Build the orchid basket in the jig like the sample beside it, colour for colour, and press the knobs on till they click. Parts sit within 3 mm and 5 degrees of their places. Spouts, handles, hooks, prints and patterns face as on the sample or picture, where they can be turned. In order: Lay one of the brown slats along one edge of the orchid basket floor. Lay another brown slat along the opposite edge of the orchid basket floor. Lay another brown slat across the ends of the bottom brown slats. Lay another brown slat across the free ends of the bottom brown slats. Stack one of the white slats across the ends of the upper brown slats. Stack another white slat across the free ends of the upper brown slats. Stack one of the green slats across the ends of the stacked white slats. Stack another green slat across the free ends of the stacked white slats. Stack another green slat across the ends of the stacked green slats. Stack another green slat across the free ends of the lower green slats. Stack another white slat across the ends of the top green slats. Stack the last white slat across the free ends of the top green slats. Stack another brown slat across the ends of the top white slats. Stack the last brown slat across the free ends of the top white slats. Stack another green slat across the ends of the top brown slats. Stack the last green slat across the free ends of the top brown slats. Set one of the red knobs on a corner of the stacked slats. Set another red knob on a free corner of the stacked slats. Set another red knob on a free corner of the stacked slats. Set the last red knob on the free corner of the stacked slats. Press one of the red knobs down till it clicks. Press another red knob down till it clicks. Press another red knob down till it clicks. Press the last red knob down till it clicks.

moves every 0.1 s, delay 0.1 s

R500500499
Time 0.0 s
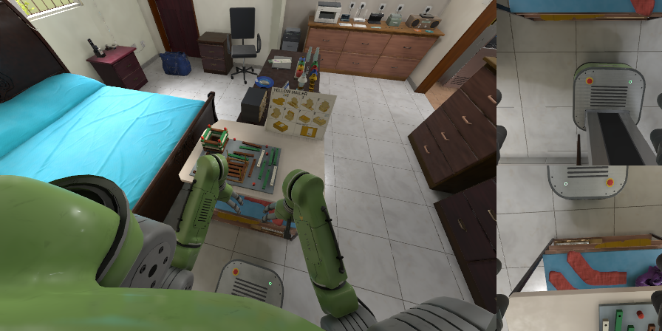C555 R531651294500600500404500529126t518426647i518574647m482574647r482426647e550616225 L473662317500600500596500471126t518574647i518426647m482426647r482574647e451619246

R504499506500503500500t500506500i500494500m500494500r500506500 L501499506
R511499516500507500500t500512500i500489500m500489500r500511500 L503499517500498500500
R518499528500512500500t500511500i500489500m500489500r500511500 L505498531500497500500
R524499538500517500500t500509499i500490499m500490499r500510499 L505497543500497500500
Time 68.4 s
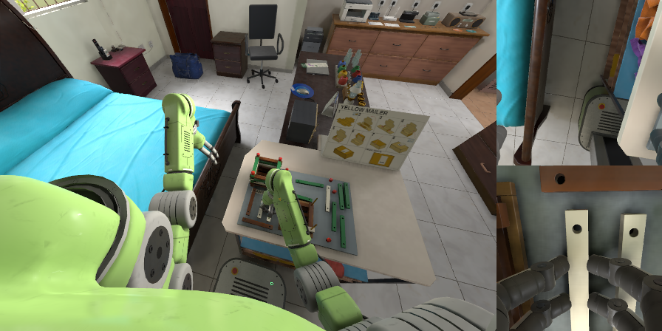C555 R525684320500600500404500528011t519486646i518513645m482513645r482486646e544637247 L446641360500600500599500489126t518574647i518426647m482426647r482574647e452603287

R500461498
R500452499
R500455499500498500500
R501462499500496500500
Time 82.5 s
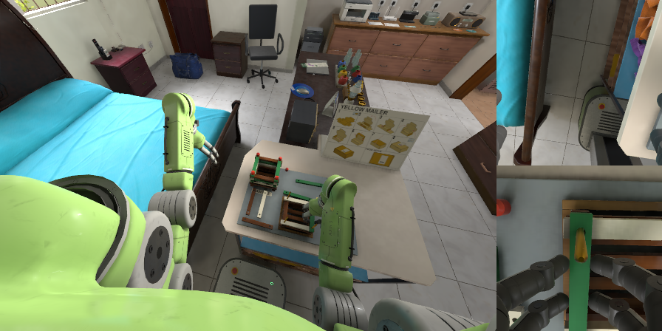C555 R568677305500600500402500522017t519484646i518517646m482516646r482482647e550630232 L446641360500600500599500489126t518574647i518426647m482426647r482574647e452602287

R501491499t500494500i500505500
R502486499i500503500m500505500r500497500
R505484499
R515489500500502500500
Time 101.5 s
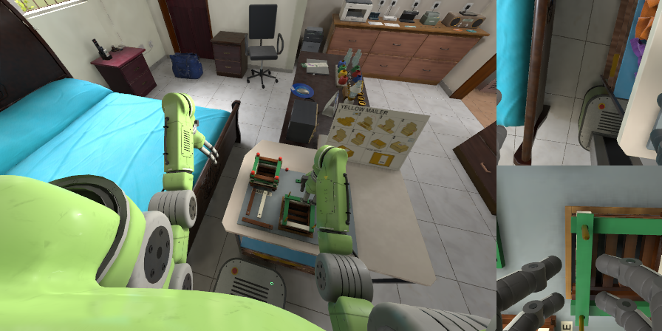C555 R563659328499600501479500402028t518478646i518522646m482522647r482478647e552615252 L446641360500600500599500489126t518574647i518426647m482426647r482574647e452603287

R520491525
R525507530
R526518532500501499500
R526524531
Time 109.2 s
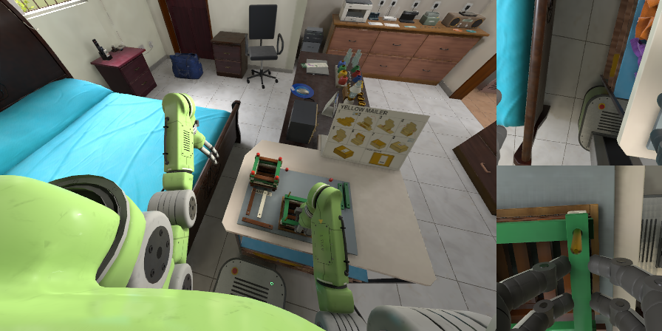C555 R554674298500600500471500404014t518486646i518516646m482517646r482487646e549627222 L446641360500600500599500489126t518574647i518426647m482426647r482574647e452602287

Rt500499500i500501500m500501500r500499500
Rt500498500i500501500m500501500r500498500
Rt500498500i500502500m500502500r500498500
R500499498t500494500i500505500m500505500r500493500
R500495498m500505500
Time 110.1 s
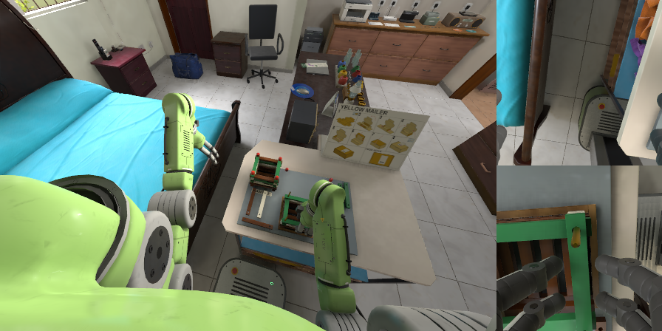C555 R554668298500600500466500406027t518479646i518522646m482522647r482479646e548624223 L446641360500600500599500489126t518574647i518426647m482426647r482574647e452602287

R510474506500516500500
R515477510500518500500
R519482513500519500500
R522487516500519500500
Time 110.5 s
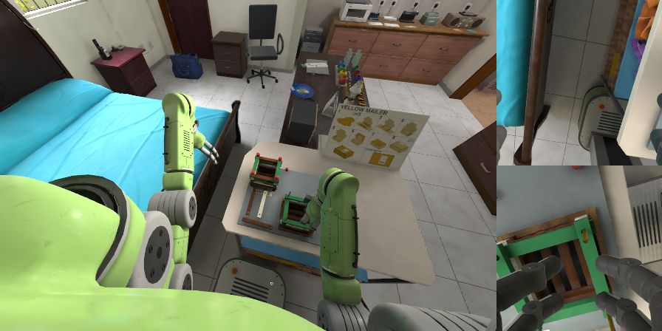C555 R560658302500600500443500418028t518478646i518522646m482522647r482478646e549619229 L446641360500600500599500489126t518574647i518426647m482426647r482574647e452602287

R523492517500518500500
R524495517500518500500
R524498516500519500500
R524500517501519499500e508499520
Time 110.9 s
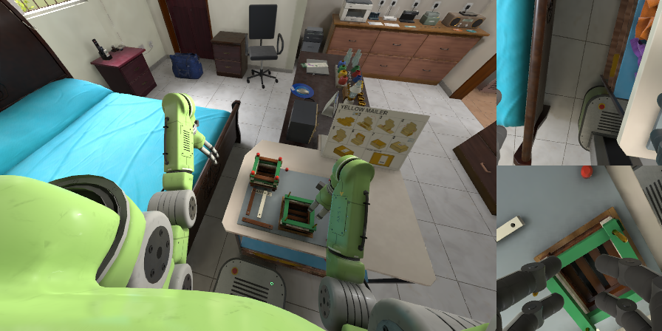C555 R570656310499600500422499437028t518478646i518522646m482522647r482478646e552618239 L446641360500600500599500489126t518574647i518426647m482426647r482574647e452602287

R524501517501518499500e509498520
R524503516500518500500e510498520
R524505517500519500500e510498520
R523508517501519499500e510499518
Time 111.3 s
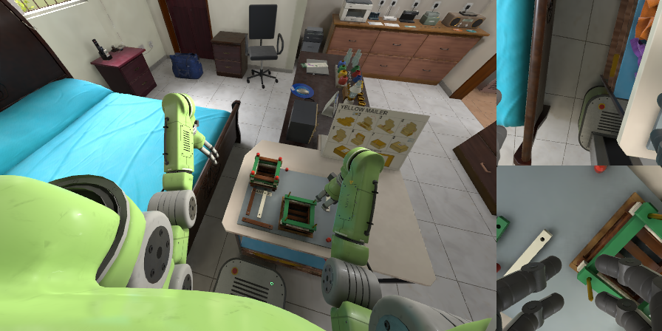C555 R582658318499600499406499465028t518478646i518522646m482522646r482478646e556617248 L446641360500600500599500489126t518574647i518426647m482426647r482574647e452602287

R522510516501518499500
R520513514501518500500
R519517513501519500500
R517521512501519499500
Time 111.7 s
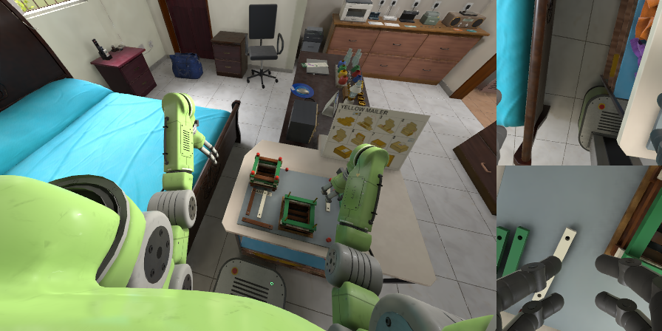C555 R590663324499600500401499489028t518478646i518522646m482522647r482478646e561619256 L446641360500600500599500489126t518574647i518426647m482426647r482574647e452602286

R514523510501518499500
R510526507501518500500
R507527504501518500500
R504526502501517499500
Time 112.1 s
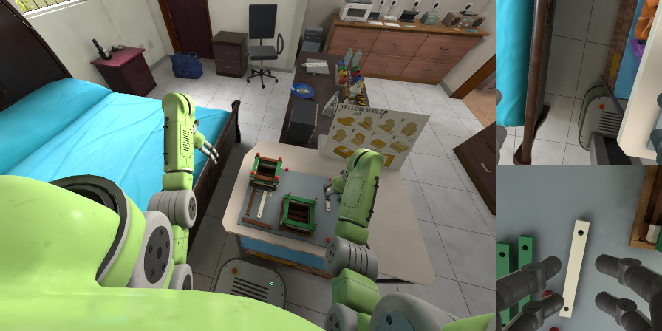C555 R595675328499600500401499517028t518478646i518522646m482522647r482478646e563625259 L446641360500600500599500489126t518574647i518426647m482426647r482574647e452602286

R501522500500514499500
R500513499500508500500
R500503499501503500500
hold
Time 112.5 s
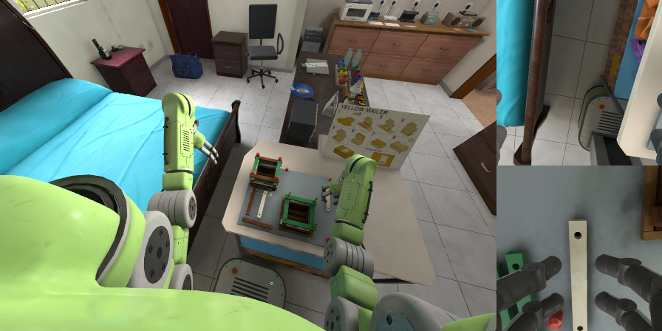C555 R596681328500600500405500531028t518478646i518522646m482522646r482478646e563628259 L446641360500600500599500489126t518574647i518426647m482426647r482574647e452602286

hold
R501506503
R502512506
R502512505
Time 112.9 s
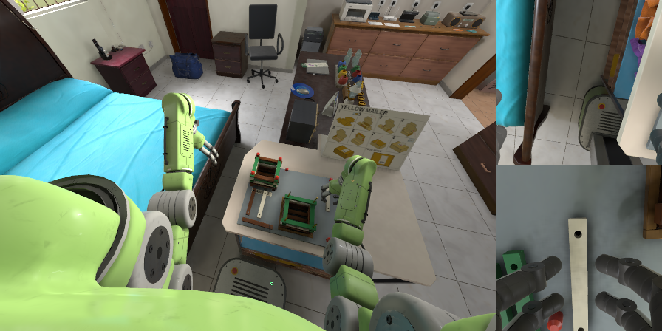C555 R596684330500600500405500531028t518478646i518522646m482522647r482478646e564628260 L446641360500600500599500489126t518574647i518426647m482426647r482574647e452602286

R501509501
R500508499
R500507499
hold
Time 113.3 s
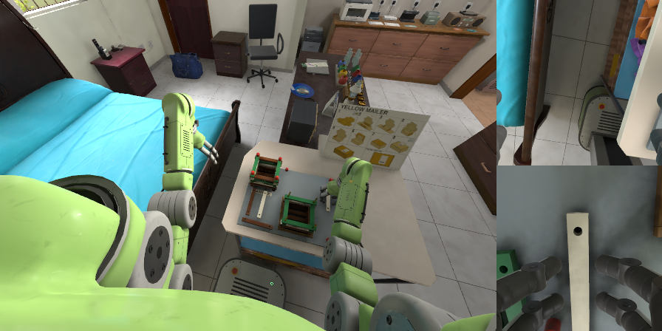C555 R597688330500600500405500531028t518478646i518522646m482522646r482478646e564630260 L446641360500600500599500489126t518574647i518426647m482426647r482574647e452602286

R500501499
hold
Rm500501500
Rt500502500i500498500m500498500r500502500
Rt500504500i500496500m500496500r500507500
R500501500r500504500
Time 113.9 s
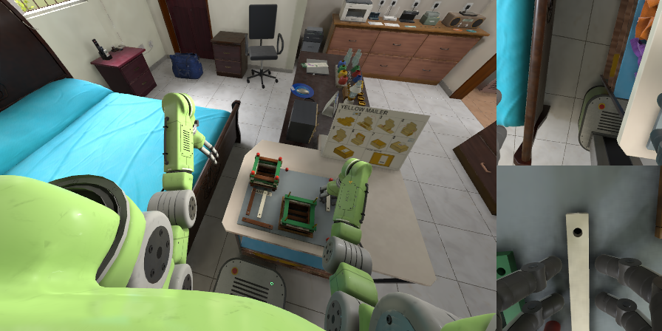C555 R597688330500600500405500531026t518479646i518521646m482521646r482479646e564630260 L446641360500600500599500489126t518574647i518426647m482426647r482574647e452602287

Rt500504500i500496500m500495500r500504500
Rt500504500i500496500m500495500r500504500
R501500499t500504500i500496500
Rt500503500i500495500m500495500
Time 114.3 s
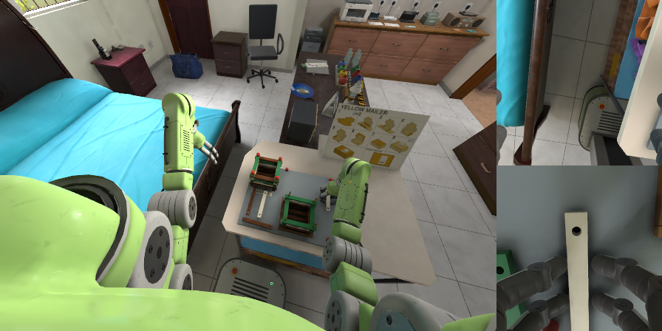C555 R597688331500600501405500530016t518485646i518517646m482518647r482485646e564629261 L446641360500600500599500489126t518574647i518426647m482426647r482574647e452602287

Rt500503499i500495498m500494498r500505498
R500498498t500509496i500485494m500484494r500514494
R500488498t500516493i500477489m500476489r500523489
R499476498t500516493i500477489m500477489r500523489
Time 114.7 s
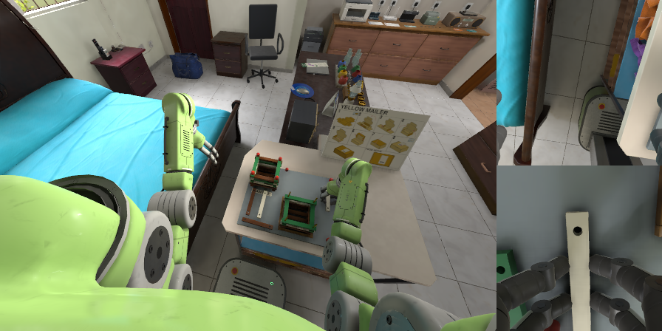C555 R596687330500600500405500531012t518486646i518514646m482515646r482487645e564629260 L446641360500600500599500489126t518574647i518426647m482426647r482574647e452602286

R496464494500499500500t500516493
R491457489t500515493
R484457482500499500500m500478490
R478462475499499500500t500514493i500479490m500479490r500521490
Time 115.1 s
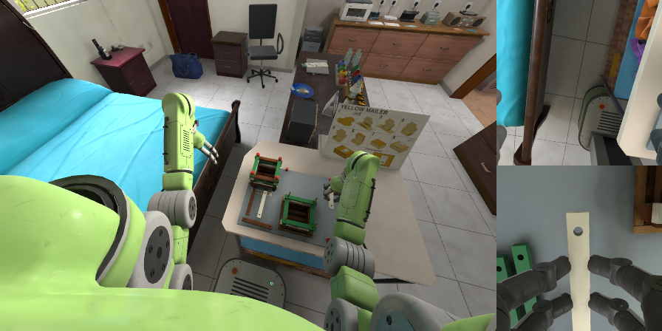C555 R593669326500600501404500529011t518487646i518514646m482514646r482487645e562625257 L446641360500600500599500489126t518574647i518426647m482426647r482574647e452602286

R473470469499499500500
R469478466499498501500
R468486464
R469492465499499500500t500515493i500478489m500478489r500522489
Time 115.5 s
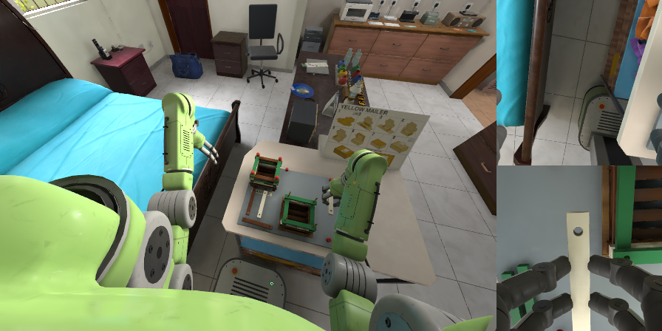C555 R580659312500600501404500528011t518487645i518514646m482514646r482487645e555622243 L446641360500600500599500489126t518574647i518426647m482426647r482574647e452602287

R475496471499499500500
R482498479
R490499488
hold
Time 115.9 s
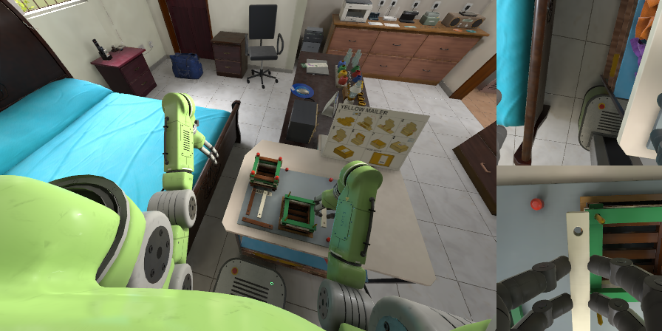C555 R572658304501600501404500527011t518487645i518514646m482514646r482487645e551621234 L446641360500600500599500489126t518574647i518426647m482426647r482574647e452602287

hold
hold
R495500501
R490501503
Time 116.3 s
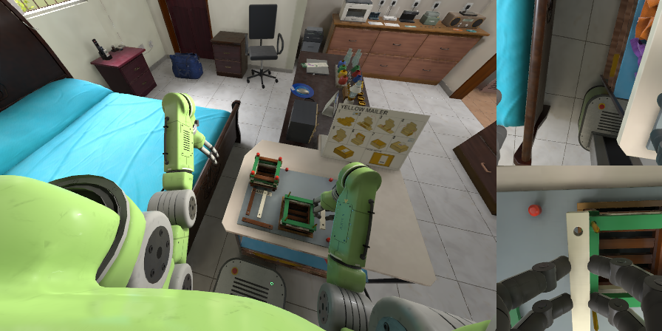C555 R571658304500600500404500527011t518487645i518514646m482514646r482487645e551621234 L446641360500600500599500489126t518574647i518426647m482426647r482574647e452602287

R491503504
R494505503
R497507501
R499510499
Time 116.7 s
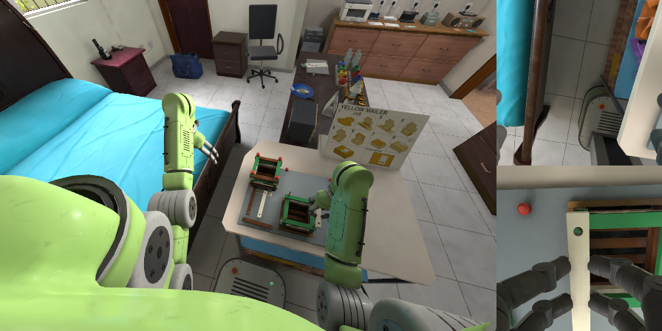C555 R568660305500600500404500527011t518487645i518514646m482514646r482487645e551623235 L446641360500600500599500489126t518574647i518426647m482426647r482574647e452602287

R500517499
R500523499
R500522499
R500517499
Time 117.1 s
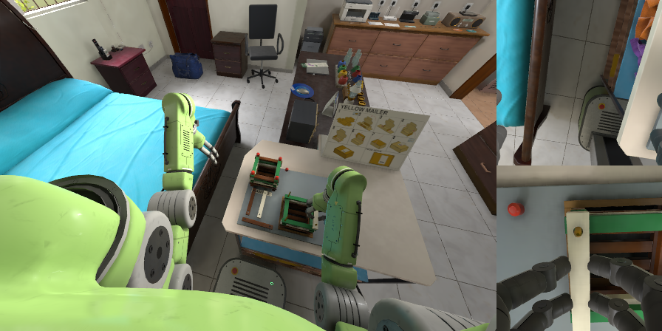C555 R568669305500600500404500527011t518487645i518514646m482514646r482487645e550629234 L446641360500600500599500489126t518574647i518426647m482426647r482574647e452602287

R500509499
hold
hold
R500501498t500512495i500483493m500483493r500517493
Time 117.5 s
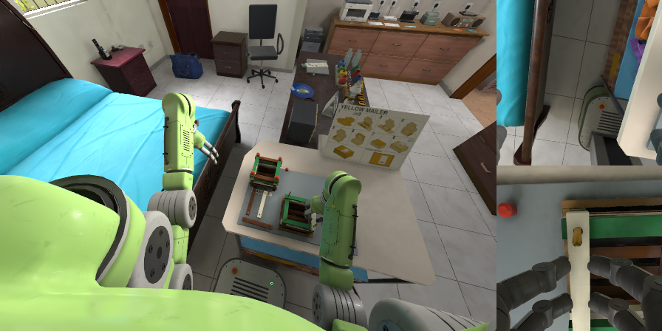C555 R568671305500600500404500527013t518486646i518515646m482515646r482487646e550631233 L446641360500600500599500489126t518574647i518426647m482426647r482574647e452602287

Rt500504498i500494498m500494498r500506498
Rt500499500i500501500m500501500r500499500
R500501499t500499500i500501500m500501500r500499500
Rt500498500i500501500m500501500r500498500
R500499499t500498500i500502500m500502500r500498500
R500496499t500495500i500505500m500504500r500495500
R500491499t500495500m500505500r500495500
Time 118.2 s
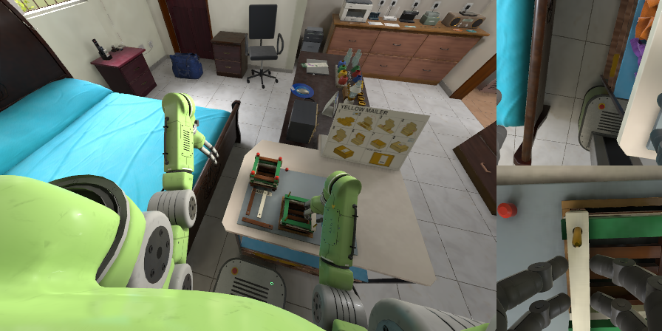C555 R568671305500600500404500527019t518483646i518518646m482518646r482483646e550630233 L446641360500600500599500489126t518574647i518426647m482426647r482574647e452602287

R498484499t500496501r500495501
R493479501i500502501
R479481506
R464486510500501500500
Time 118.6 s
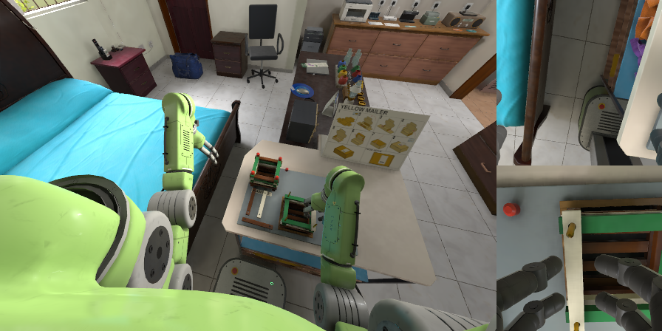C555 R563663307500600500404500527027t518478647i518522647m482522646r482479647e550626235 L446641360500600500599500489126t518574647i518426647m482426647r482574647e452602287

R454493513
R449501514
R448506514500501501500
R449509514
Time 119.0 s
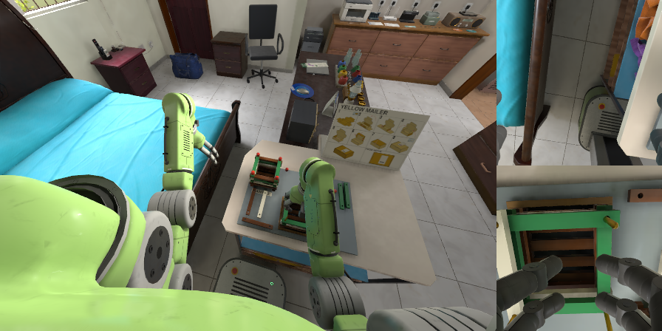C555 R539663314501600500404501528027t518479647i518522647m482522646r482479647e548627241 L446641360500600500599500489126t518574647i518426647m482426647r482574647e452602287

R450513514
R452517514
R456523512
R463529510501501501500
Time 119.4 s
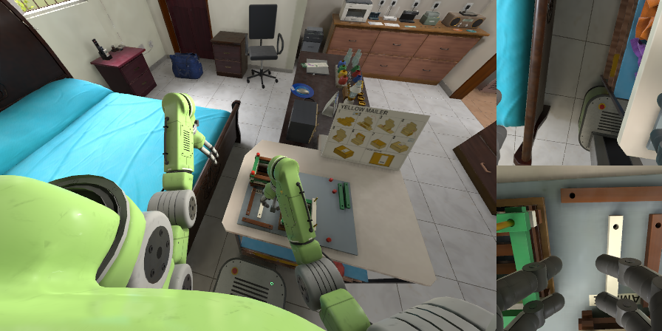C555 R519672320501600499404501529027t518479647i518522647m482522646r482479647e542633250 L446641360500600500599500489126t518574647i518426647m482426647r482574647e452602286

R476529506
R489524503
R498513500
R501504499
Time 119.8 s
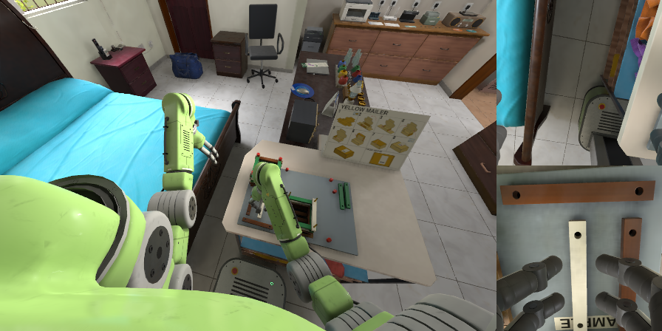C555 R515681322500600500404500529027t518479647i518522647m482522646r482479647e540637251 L446641360500600500599500489126t518574647i518426647m482426647r482574647e452602286

hold
hold
hold
hold
R502506503
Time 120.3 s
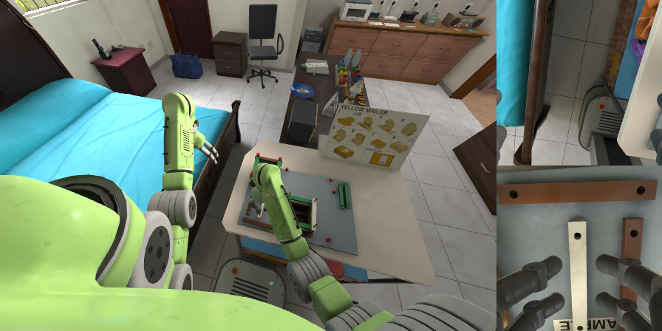C555 R515681322500600500404500529027t518479647i518522647m482522646r482479647e540637251 L446641360500600500599500489126t518574647i518426647m482426647r482574647e452602286

R503511507
R502512505
R501510501
R501508499
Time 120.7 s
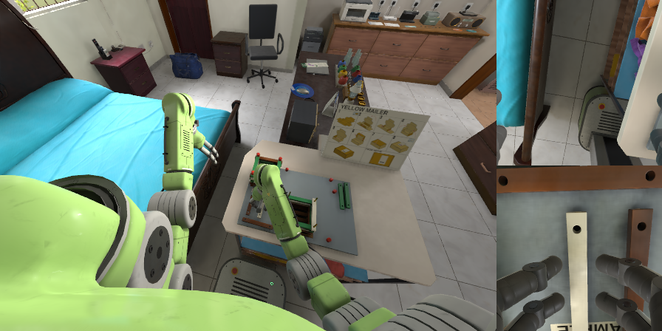C555 R515686324500600500404500529027t518479647i518522647m482522646r482479647e540638252 L446641360500600500599500489126t518574647i518426647m482426647r482574647e452602286

R501507499
R500504499
hold
hold
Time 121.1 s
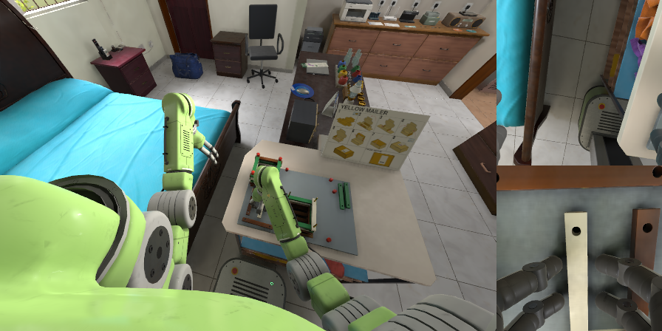C555 R515688324500600500404500529027t518478647i518521647m482522646r482478647e540639252 L446641360500600500599500489126t518574647i518426647m482426647r482574647e452602287

Rt500503500i500497500m500498500r500503500
R501500499t500505500i500495500m500496500r500505500
Rt500506500
Rt500505500i500494500m500496501r500505500
Rt500504500i500494500m500496501r500505500
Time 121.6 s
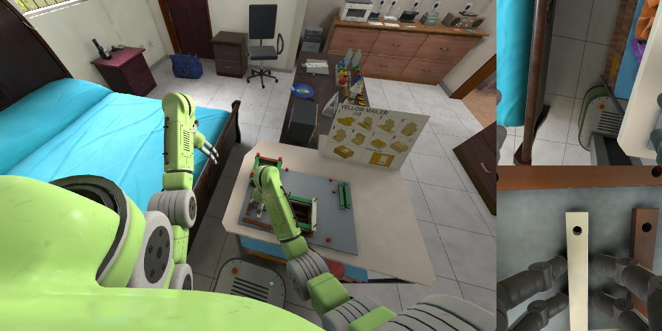C555 R515688324500600500404500529018t518485647i518519647m482518647r482484647e540639252 L446641360500600500599500489126t518574647i518426647m482426647r482574647e452602287

Rm500495500
Rt500505498i500492497m500494498r500506498
R502498499t500510496i500483493m500486494r500514494
R501488499t500512494i500482492m500483492r500517492
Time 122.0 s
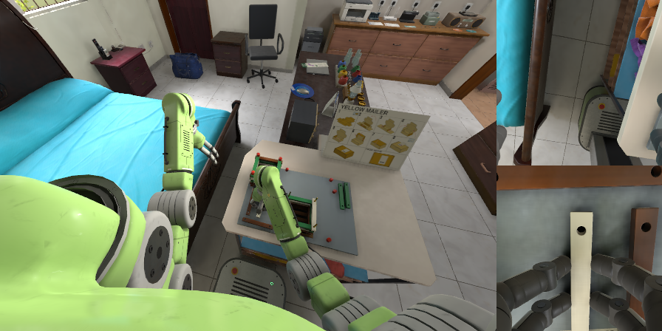C555 R515688324500600500404500529013t518487646i518516647m482515646r482486646e540639252 L446641360500600500599500489126t518574647i518426647m482426647r482574647e452602287

R501474499t500510496i500486494m500486494r500514494
R503461497t500509496i500487495m500488495r500513495
R506452496500499500500
R513451492m500487495
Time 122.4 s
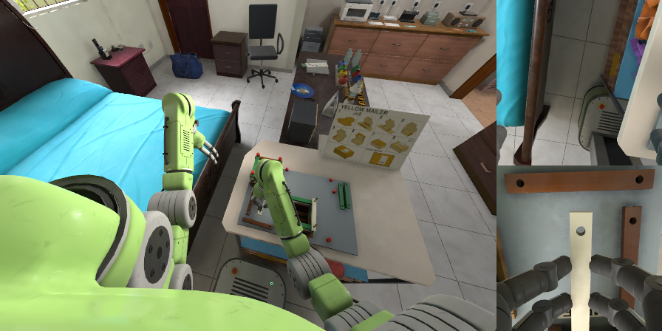C555 R517672323500600501404500529012t518488646i518516646m482515646r482487646e540634253 L446641360500600500599500489126t518574647i518426647m482426647r482574647e452602286

R523456487499499500500
R533468482499499500500
R539480479499499500500
R535492481
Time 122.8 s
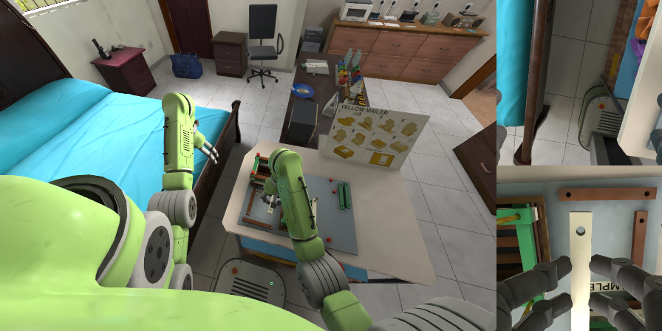C555 R529658317499600501404499527012t518488646i518516646m482515646r482487646e545624246 L446641360500600500599500489126t518574647i518426647m482426647r482574647e452602287

R526499486500499499500
R514501492
R505501497
hold
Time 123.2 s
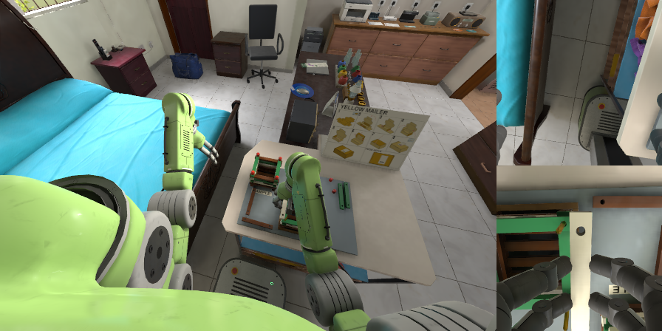C555 R536658313500600501404499526012t518488646i518516646m482515646r482487646e547623242 L446641360500600500599500489126t518574647i518426647m482426647r482574647e452602287

hold
R506500498499498500500
R511500498499497500500
R512502498500498500500e502499498
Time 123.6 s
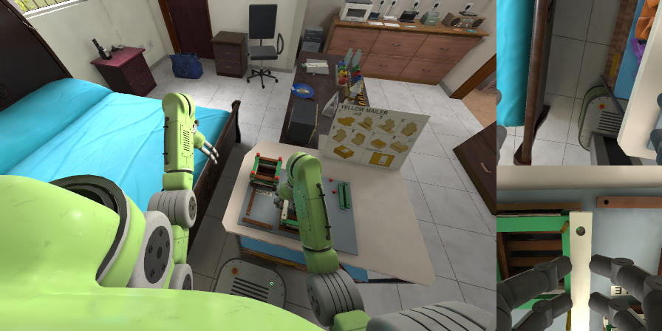C555 R539658313500600500403500524012t518488646i518516646m482515646r482487646e547623242 L446641360500600500599500489126t518574647i518426647m482426647r482574647e452602287

R509505498e502501497
R505507499e501501497
R502510499e500503498
R500517499e500507497
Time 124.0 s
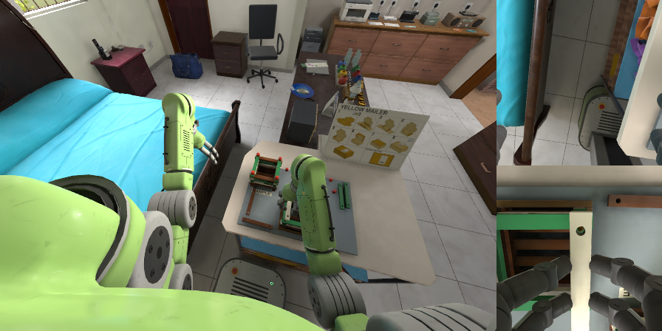C555 R541662313500600500403500524012t518488646i518516646m482515646r482487646e548623240 L446641360500600500599500489126t518574647i518426647m482426647r482574647e452602287

R500523499
R500522499
R500517499
R500509499
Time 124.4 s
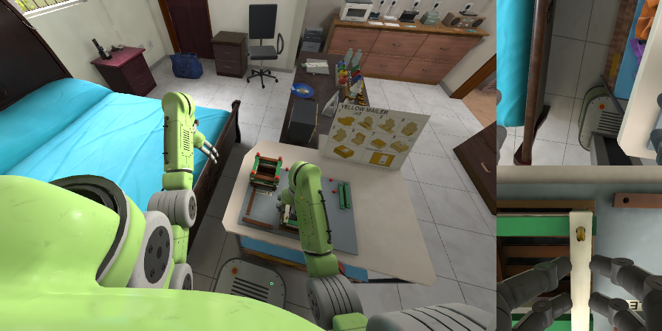C555 R541671313500600499403500524012t518488646i518516646m482515646r482487646e548628239 L446640360500600500599500489126t518574647i518426647m482426647r482574647e452602287

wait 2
R500501498t500507497i500490496m500490496r500511496
Rt500503499i500496499m500497499r500504499
Rt500499500i500501500m500501500r500499500
R501501499t500499500i500501500m500501500
Rt500498500i500502500m500501500r500498500
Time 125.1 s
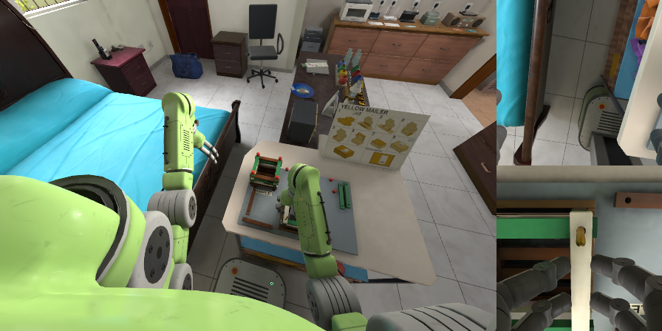C555 R541671313500600500403500524015t518486646i518518647m482517646r482485646e548628239 L446640360500600500599500489126t518574647i518426647m482426647r482574647e452602287

R500499499t500497500i500502500m500502500r500497500
R500495499t500493500i500505500m500506500r500494500
R500491499i500504500m500505500
R499487499t500496500i500502500m500503500r500496500
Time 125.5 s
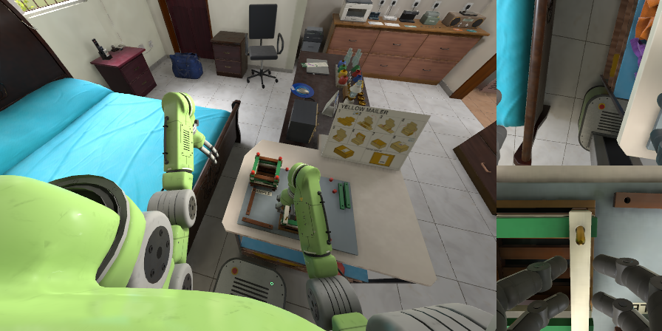C555 R541668313500600500403500524026t518479646i518522647m482521646r482480646e548627239 L446640360500600500599500489126t518574647i518426647m482426647r482574647e452602287

R495484501t500498500
R483489504e497491509
R472498508500501500500e494495512
R463507511
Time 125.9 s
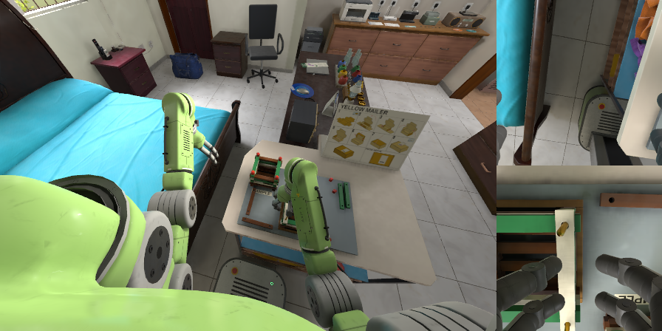C555 R532666316500600500403500524028t518478646i518522647m482522646r482479646e546625243 L446641360500600500599500489126t518574647i518426647m482426647r482574647e452602287

R458514512
R455517513501501501500
R455518513
R457518512501501501500
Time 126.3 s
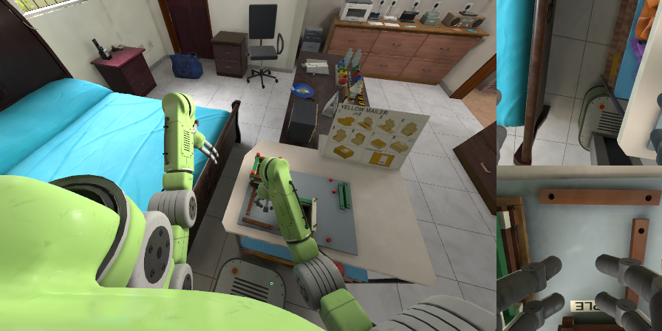C555 R515673321500600500403500525028t518478646i518522647m482522646r482479646e540628251 L446641360500600500599500489126t518574647i518426647m482426647r482574647e452602287

R461518511500501501500
R472517508
R483514504501501501500
R493508501
